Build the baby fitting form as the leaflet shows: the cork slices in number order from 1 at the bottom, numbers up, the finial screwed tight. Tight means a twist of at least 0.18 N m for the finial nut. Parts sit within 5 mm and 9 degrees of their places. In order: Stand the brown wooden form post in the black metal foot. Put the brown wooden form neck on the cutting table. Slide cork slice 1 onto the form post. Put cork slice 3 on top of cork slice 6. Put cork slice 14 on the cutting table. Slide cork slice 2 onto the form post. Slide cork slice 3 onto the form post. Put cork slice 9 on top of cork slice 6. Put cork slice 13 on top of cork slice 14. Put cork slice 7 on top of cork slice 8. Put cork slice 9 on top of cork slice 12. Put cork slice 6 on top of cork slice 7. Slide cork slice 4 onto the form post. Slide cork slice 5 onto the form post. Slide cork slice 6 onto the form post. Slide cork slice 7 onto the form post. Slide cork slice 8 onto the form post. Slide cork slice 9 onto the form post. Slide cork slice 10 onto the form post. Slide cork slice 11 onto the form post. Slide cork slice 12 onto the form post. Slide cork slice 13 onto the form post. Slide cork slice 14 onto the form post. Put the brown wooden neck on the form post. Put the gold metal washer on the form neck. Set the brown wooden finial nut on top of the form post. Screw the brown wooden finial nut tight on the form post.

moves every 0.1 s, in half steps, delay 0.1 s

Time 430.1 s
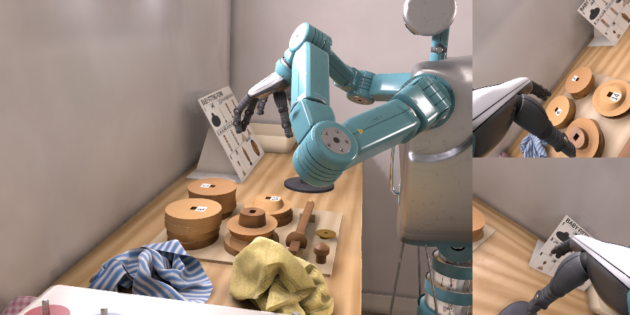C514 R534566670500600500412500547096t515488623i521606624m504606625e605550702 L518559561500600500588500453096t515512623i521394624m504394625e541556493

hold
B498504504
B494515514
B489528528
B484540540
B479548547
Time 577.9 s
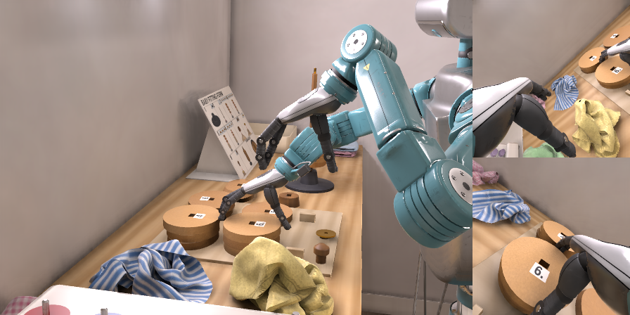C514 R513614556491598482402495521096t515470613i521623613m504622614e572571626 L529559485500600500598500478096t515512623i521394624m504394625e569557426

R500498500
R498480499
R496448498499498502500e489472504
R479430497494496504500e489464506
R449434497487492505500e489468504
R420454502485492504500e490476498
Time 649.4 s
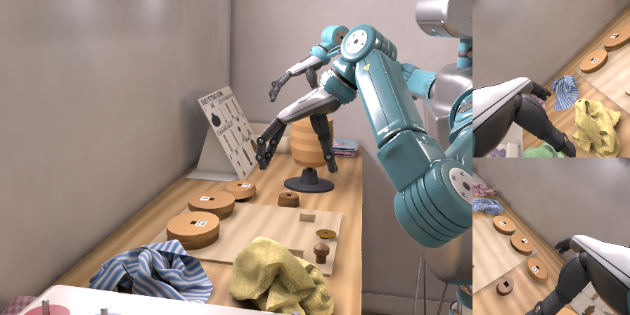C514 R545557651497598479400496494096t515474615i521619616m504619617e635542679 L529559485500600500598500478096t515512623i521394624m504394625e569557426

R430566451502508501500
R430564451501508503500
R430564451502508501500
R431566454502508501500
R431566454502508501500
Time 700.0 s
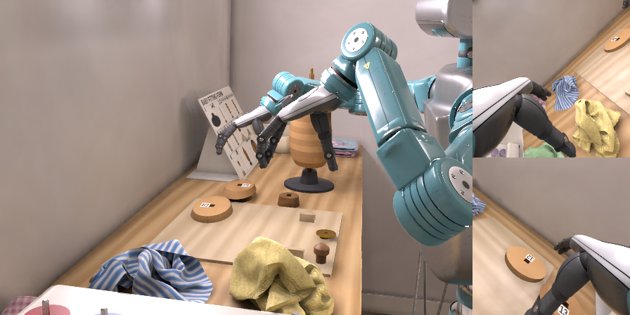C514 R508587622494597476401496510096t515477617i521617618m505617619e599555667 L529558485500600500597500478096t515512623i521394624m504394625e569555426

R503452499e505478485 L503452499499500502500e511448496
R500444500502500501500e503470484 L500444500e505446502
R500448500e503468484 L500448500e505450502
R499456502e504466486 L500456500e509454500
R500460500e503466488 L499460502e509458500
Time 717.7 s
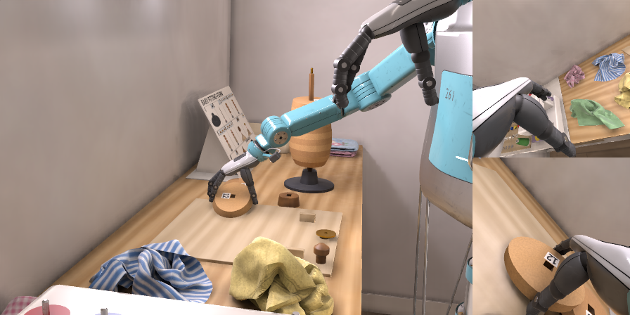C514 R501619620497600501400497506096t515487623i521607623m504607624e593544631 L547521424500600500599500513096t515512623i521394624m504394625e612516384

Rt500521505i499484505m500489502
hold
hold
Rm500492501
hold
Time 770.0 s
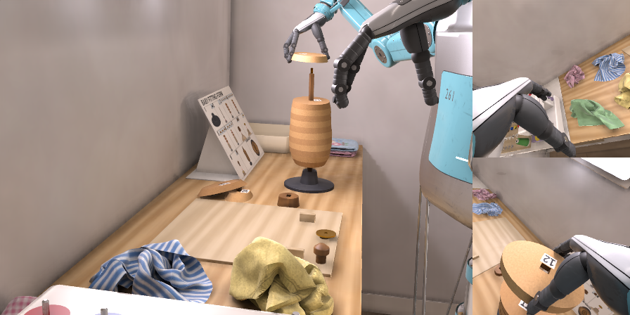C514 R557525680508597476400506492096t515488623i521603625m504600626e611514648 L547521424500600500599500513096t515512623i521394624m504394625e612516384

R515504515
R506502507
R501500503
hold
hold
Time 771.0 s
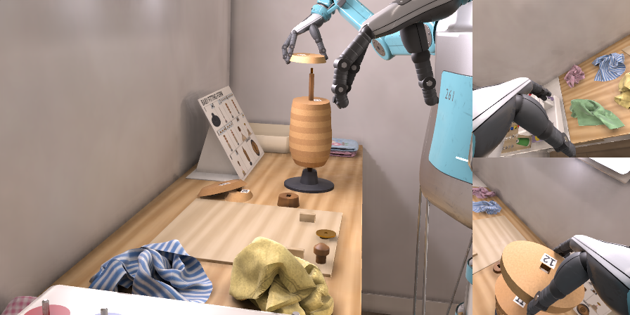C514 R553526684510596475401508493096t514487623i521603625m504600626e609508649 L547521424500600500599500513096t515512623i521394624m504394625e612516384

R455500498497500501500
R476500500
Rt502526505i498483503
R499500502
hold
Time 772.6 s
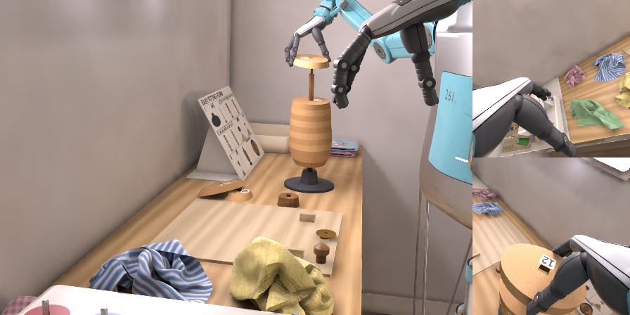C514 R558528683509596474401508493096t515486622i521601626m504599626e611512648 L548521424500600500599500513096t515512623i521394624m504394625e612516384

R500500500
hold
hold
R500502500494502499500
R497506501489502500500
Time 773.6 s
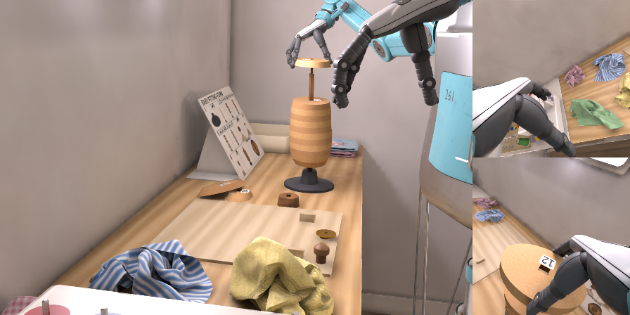C514 R558529683508593465400506494096t515486622i521601626m504599626e610510649 L547521424500600500599500513096t515512623i521394624m504394625e612516384

Rt501528505m502495500
hold
R500504500
R498508499
R498510499
R500508500
R500508500
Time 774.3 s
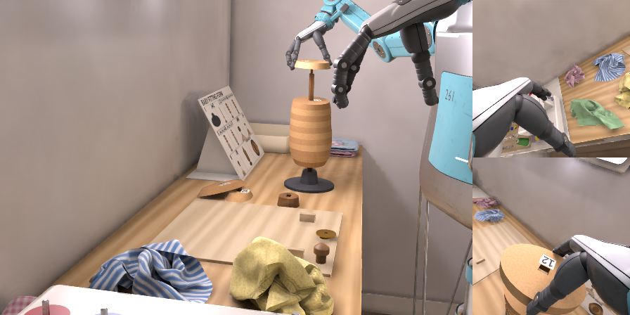C514 R558530683508593465400507494096t515486622i521601626m504599626e610511648 L547521424500600500599500513096t515512623i521394624m504394625e612516384

R500508500
R500508500
R500510500
R501512498
R501512498
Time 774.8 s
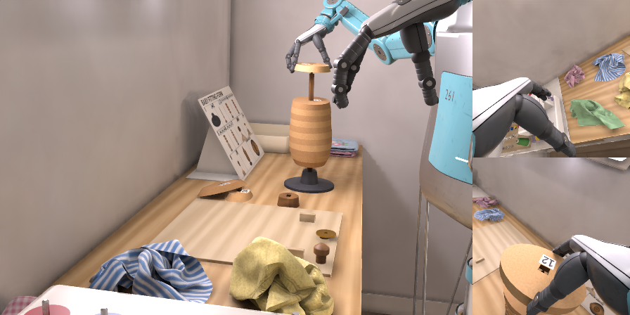C514 R558533683508593465400507494096t515486622i521601626m504599626e610513648 L547521424500600500599500513096t515512623i521394624m504394625e612516384

R500510500
R500510500
R500512500
R500512500
R500512500
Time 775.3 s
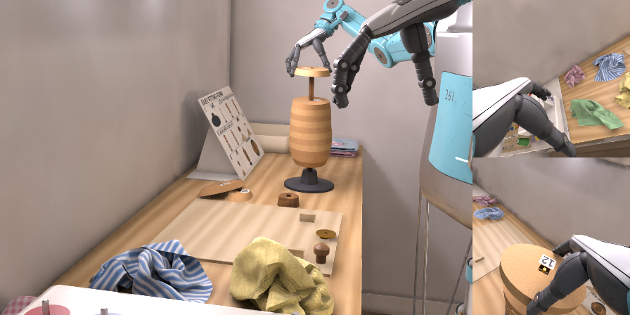C514 R558536683508593465400507494096t515486622i521601626m504599626e611515648 L547521424500600500599500513096t515512623i521394624m504394625e612516384

hold
R500502500
hold
hold
R504518500
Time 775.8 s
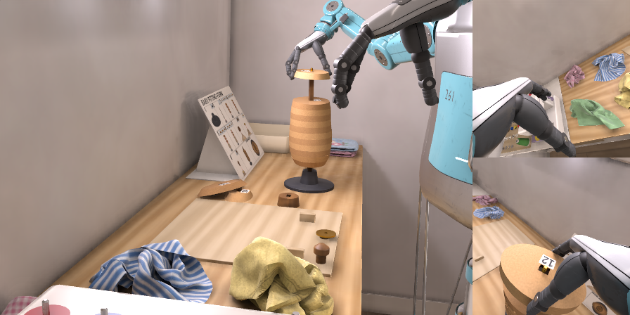C514 R558537683508593465400507494096t515486622i521601626m504599626e611516648 L547521424500600500599500513096t515512623i521394624m504394625e612516384

R508536501
R511544500
R511544500
R509542500
R506536501
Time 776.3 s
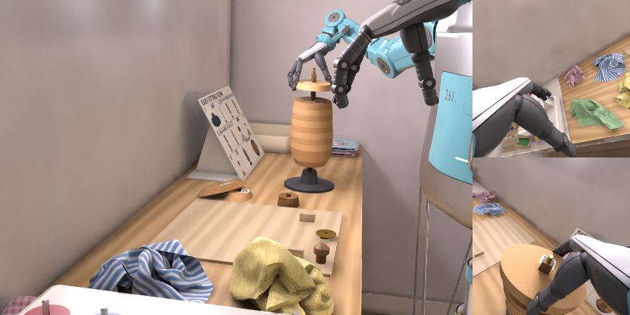C514 R560547683508593465400506494096t515486622i521601626m504599626e613522647 L547521424500600500599500513096t515512623i521394624m504394625e612516384

R504526500
R502518501
R500510500
hold
hold
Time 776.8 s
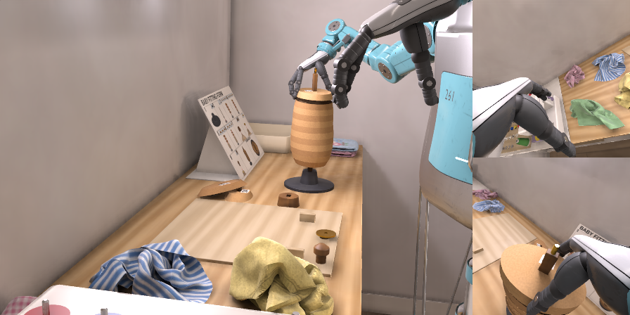C514 R561553683508593465400507494096t515486622i521601626m504599626e614525646 L547521424500600500599500513096t515512623i521394624m504394625e612516384

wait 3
R500498500
hold
R500498500
hold
hold
R500502500t501522505i499490503m500496500
R500506500t500507502i500497501m500499500
R500508500t500499500i500501500m500501500
R500508500t500497499
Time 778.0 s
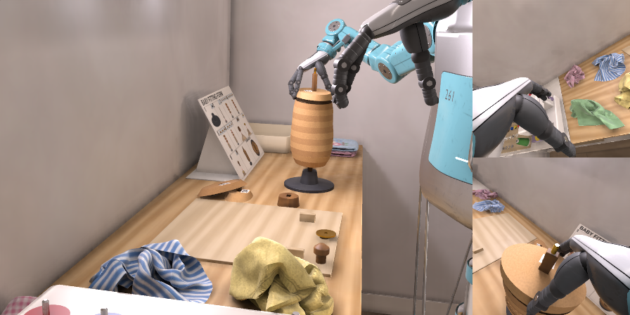C514 R561553683508593465400507494096t515487623i521603625m504600626e614525646 L547521424500600500599500513096t515512623i521394624m504394625e612516384

R500506500t500497499i500501500m500501501
Rt500496498i500503499m500502500
Rt500495497i500507497m500507499
Rt500493495i500513494m500514494
Rt500496497i500511494
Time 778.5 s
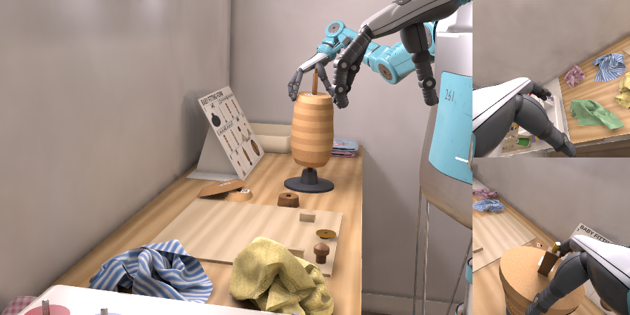C514 R561554683508593465400506494096t515481620i521605625m504603626e614526646 L547521424500600500599500513096t515512623i521394624m504394625e612516384

Ri500507496
hold
hold
Rt500500499
hold
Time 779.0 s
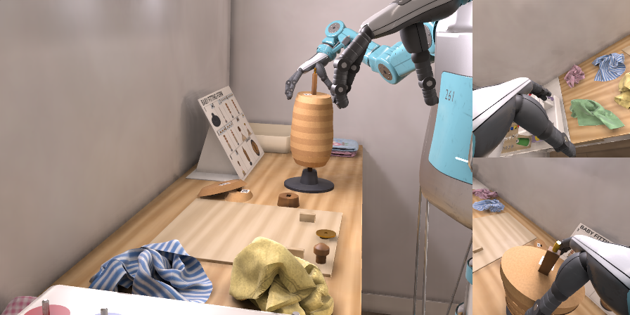C514 R561554683508593465400507494096t515478618i521615619m504616620e614526646 L547521424500600500599500513096t515512623i521394624m504394625e612516384

Rt501501500
R500494500
R500464500
R501434494
R502432461e525496502
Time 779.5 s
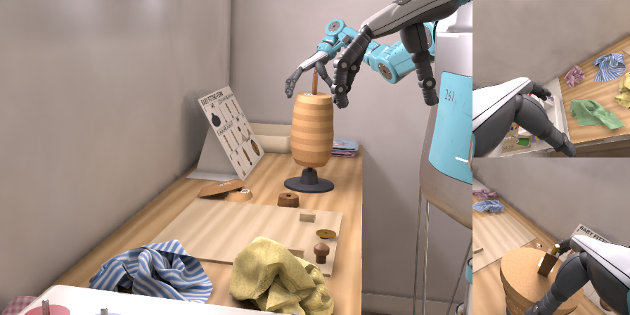C514 R561551684508593465400506494096t515479618i521615619m504616620e614525646 L547521424500600500599500513096t515512623i521394624m504394625e612516384

R504450427e553522495
R498478405499504497500e558542487
R484504399498510495500e542552479
R456532417498520490500e519542482
R430550441497530488500e500524489
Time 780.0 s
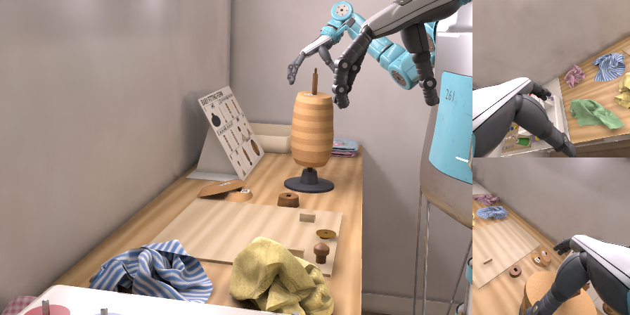C514 R560541665509593466400509497096t516479618i521615619m504616620e624531644 L548521424500600500599500513096t515512623i521394624m504394625e612516384

R418562459498534486500
R412566466498536486500
R413568470499536487500
R411570474503536488500
R411572478505534489500
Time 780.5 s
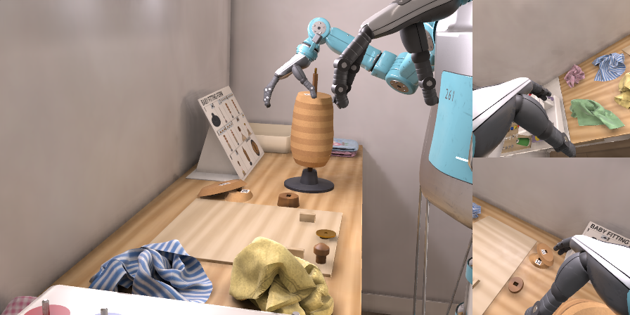C514 R539556653511592462406522526096t516479618i521615619m504616620e620532643 L547521424500600500599500513096t515512623i521394624m504394625e612516384

R414574482507534490500
R422570487508532492500
R431566493509530495500e440498491
R432568500511528496500e433530474
R424574504512528497500e422550459
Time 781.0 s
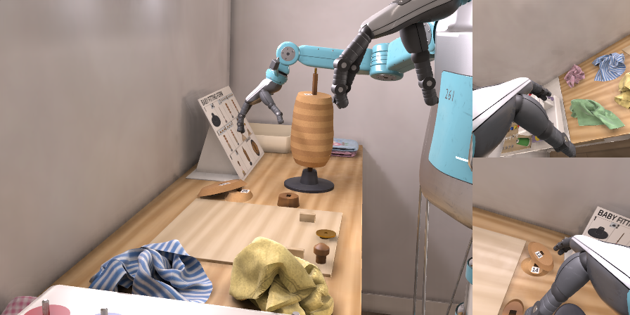C514 R518575649510593464420529553096t516479618i521615619m504616620e606526644 L547521424500600500599500513096t515512623i521394624m504394625e612516384

R421580511515530500500
R423582516518528504500
R434578521520524504500
R446568522519520506500
R464548517515514506500
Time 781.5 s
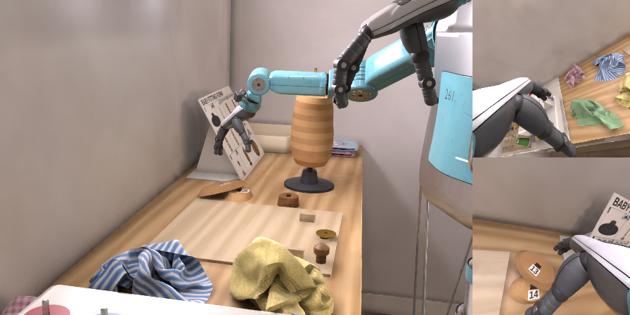C514 R499595652502597474437522574096t516479618i521615619m504616620e585538631 L547521424500600500599500513096t515512623i521394624m504394625e612516384

R483522510
hold
R500502500
hold
Rm500499500
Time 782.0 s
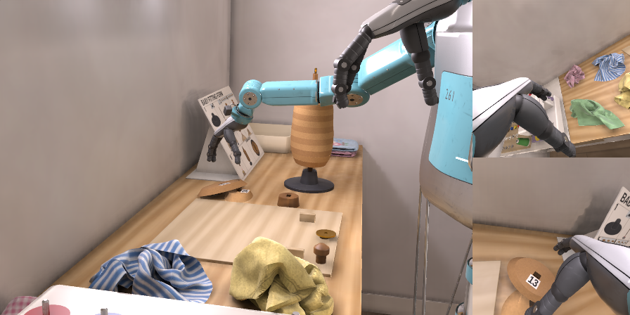C514 R494601655498598480441515579096t516479618i521615619m504616620e580540626 L548521424500600500599500513096t515512623i521394624m504394625e612516384

Rt500502502i498498502m500481501
Rt500506504i496494503m500450491
Rt500508505i495491504m502434466
Rt500508504i496492503m502450458
Rm502476466
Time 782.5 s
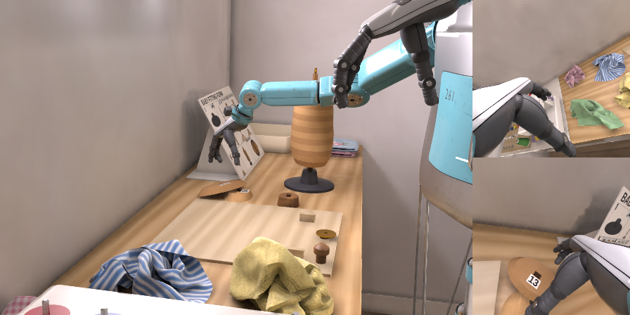C514 R494601655498598480441515579091t515483621i518610622m504568612e580540626 L547521424500600500599500513096t515512623i521394624m504394625e612516384

hold
Rm500498493
Rm500499496
hold
hold
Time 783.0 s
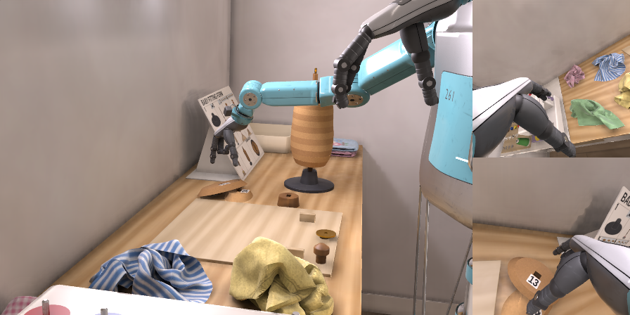C514 R494601655498598480441515579072t515488623i516606623m506544576e580540626 L547521424500600500599500513096t515512623i521394624m504394625e612516384

R500504500 L500504500
R500518500e495526491 L498518499e501516498
R500534500501500498500e496552485 L498534499e499530497
R500542500e497564488 L498542499e495538496
R498534499500500500500e498558490 L500534500e495534496
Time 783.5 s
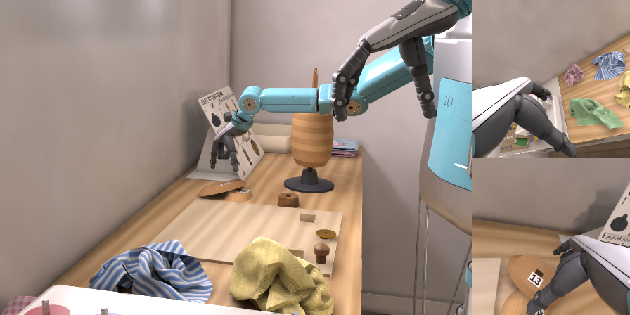C514 R494606655499598480441515579072t515488623i516606623m506544575e579546624 L547527424500600500599500513096t515512623i521394624m504394625e612519383

R500518500e499540488 L502518501e497520497
Re498518490 L504504502
hold
L500500500
hold
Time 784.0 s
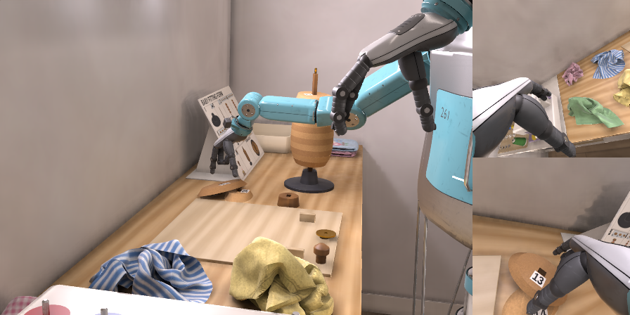C514 R494609655499598480441515579072t515488623i516606623m506544575e579555622 L548530424500600500599500513096t515512623i521394624m504394625e612524383

hold
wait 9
R494516508493508497500t500502501i500497501
R490530513486514496500
R492534508486512496500
R499532502493506497500
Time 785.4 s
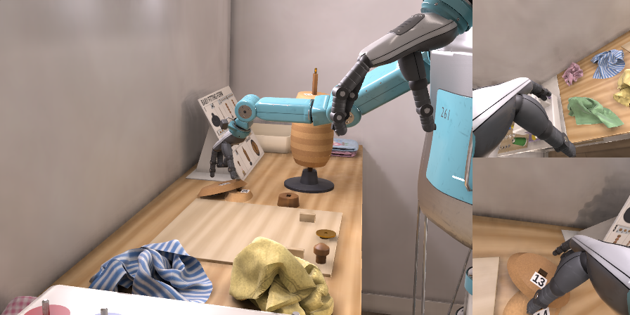C514 R493613656499597475445520581070t515489623i516604624m506544575e574552620 L548530424500600500599500513096t515512623i521394624m504394625e612524383

R503528499
R505524498
R503516497
hold
hold
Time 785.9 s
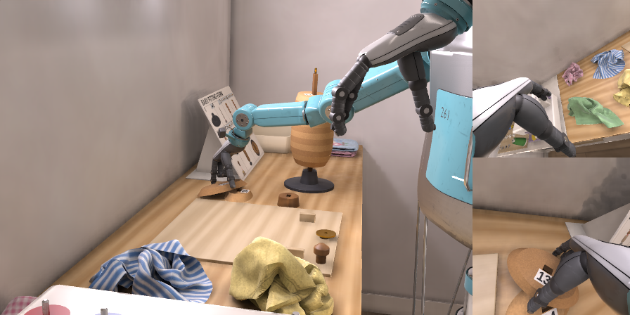C514 R493619656500596472448524582068t515490624i516603624m506544575e570550617 L547530424500600500599500513096t515512623i521394624m504394625e612524383

hold
Rt500506501i500491501
Rt500512501i500485501
Rt500513501i500486501
Rt500506500i500496500
Rt500507502i500490502m500500498
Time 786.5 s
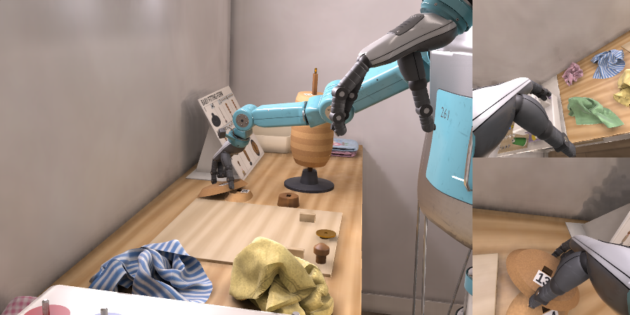C514 R493619656500596472448524582058t516496625i516594625m506544575e570550617 L547530424500600500599500513096t515512623i521394624m504394625e612524383

Rt500519503i501478501m500500497
Rt500529503i501469500
R500502500t500530502m501500497
Ri502471498m501500497
Rt501530501m500500497
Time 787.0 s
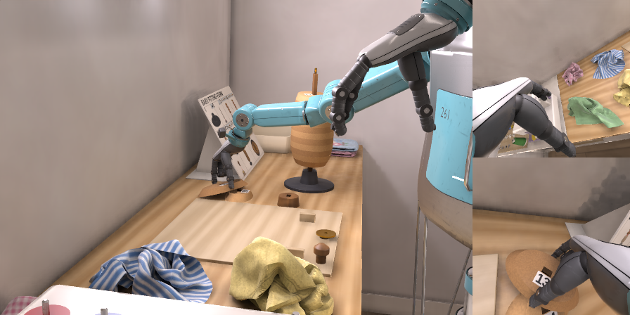C514 R493619656500596472448524582057t515496625i515592626m506544572e570550617 L547530424500600500599500513096t515512623i521394624m504394625e612524383

Rm500500497 L500500500
Ri501472498m500500497
hold
Rm500500497
hold
